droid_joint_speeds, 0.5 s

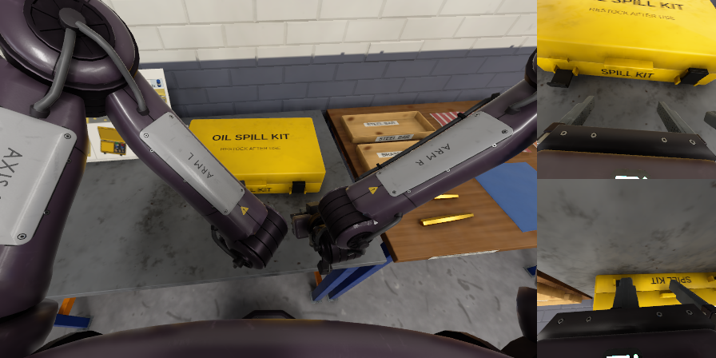R joints 116 22 -138 138 -49 -53 3, 417 -100 68, 69 13 -71, -18 98 0, 0. L joints 116 -5 -130 128 -72 -37 44, 422 51 71, 71 2 -70, 3 -100 0, 110. Torso joints 725. Base. Head 0 52. Camera 129 -1 580, 62 0 -78, 0 -100 0

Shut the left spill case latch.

[0.00, 0.00, 0.00, 0.00, -0.01, 0.00, 0.01, 1.00, 0.03, 0.15, -0.12, 0.15, 0.07, -0.13, -0.04, 0.03, 0.000, 0.000, 0.000, 0.000, 0.00, 0.00]
